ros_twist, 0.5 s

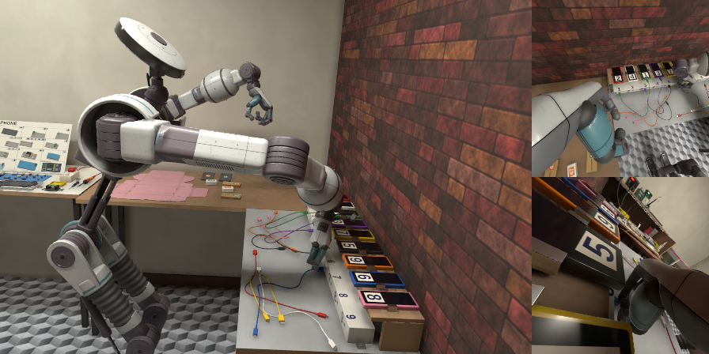R 679 -111 22, -18 -8 -98, -31 -94 14, 0, tips 20 54 131, 27 69 139, 9 54 87. L 450 484 420, -34 -48 -81, -91 -6 42, 9, tips 24 -37 133, 26 -80 135, 9 -54 93. Base. Camera 436 -1366 707, 4 96 -28, 100 -2 6

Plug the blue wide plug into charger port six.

right_twist: {linear: {x: 0.002, y: 0.000, z: -0.001}, angular: {x: 0.00, y: 0.00, z: 0.00}}
right_gripper: {position: 0.000}
right_thumb: {thumb_x: -0.001, thumb_y: -0.006, thumb_z: 0.003}
right_index: {index_x: -0.001, index_y: 0.005, index_z: 0.003}
right_middle: {middle_x: 0.000, middle_y: 0.000, middle_z: 0.002}
left_twist: {linear: {x: 0.000, y: 0.000, z: 0.000}, angular: {x: 0.00, y: 0.00, z: 0.00}}
left_gripper: {position: 0.009}
left_thumb: {thumb_x: 0.000, thumb_y: 0.000, thumb_z: 0.000}
left_index: {index_x: 0.000, index_y: 0.000, index_z: 0.000}
left_middle: {middle_x: 0.000, middle_y: 0.000, middle_z: 0.000}
cmd_vel: {linear: {x: 0.001, y: 0.000}, angular: {z: 0.000}}
